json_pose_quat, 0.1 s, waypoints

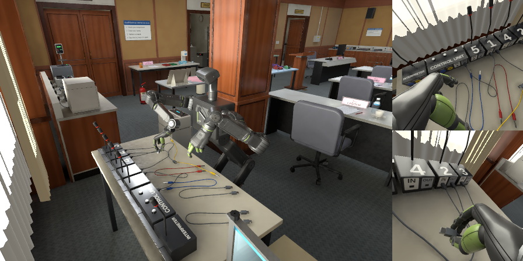R 401 -111 876, 14 10 -99, 58 -81 0, 9, tips 14 33 124, 24 57 126, 7 56 125, -10 42 56, -22 41 51. L 380 344 1078, -33 -36 -87, -93 -1 36, 96, tips 15 12 123, 23 -106 124, 6 -106 125, -10 -40 66, -21 -39 60. Base. Camera 978 1203 1642, -51 -76 -40, -83 56 0
{"right": {"position": [0.401, -0.111, 0.876], "rotation": [0.027, -0.948, -0.305, -0.081], "gripper": 0.009, "thumb": [0.014, 0.033, 0.124], "index": [0.024, 0.057, 0.126], "middle": [0.007, 0.056, 0.125], "ring": [-0.010, 0.042, 0.056], "little": [-0.022, 0.041, 0.051]}, "left": {"position": [0.380, 0.344, 1.078], "rotation": [0.251, 0.711, -0.656, 0.001], "gripper": 0.096, "thumb": [0.015, 0.012, 0.123], "index": [0.023, -0.106, 0.124], "middle": [0.006, -0.106, 0.125], "ring": [-0.010, -0.040, 0.066], "little": [-0.021, -0.039, 0.060]}, "base": [0.000, 0.000, 0.000]}

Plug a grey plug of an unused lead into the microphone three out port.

{"right": {"position": [0.425, -0.201, 0.875], "rotation": [0.005, -0.988, -0.132, -0.080], "gripper": 0.000, "thumb": [0.017, 0.051, 0.119], "index": [0.022, 0.046, 0.122], "middle": [0.006, 0.049, 0.121], "ring": [-0.010, 0.043, 0.056], "little": [-0.021, 0.041, 0.052]}, "left": {"position": [0.380, 0.345, 1.078], "rotation": [0.253, 0.713, -0.655, 0.002], "middle": [0.005, -0.106, 0.125]}, "base": [0.000, 0.000, 0.001]}
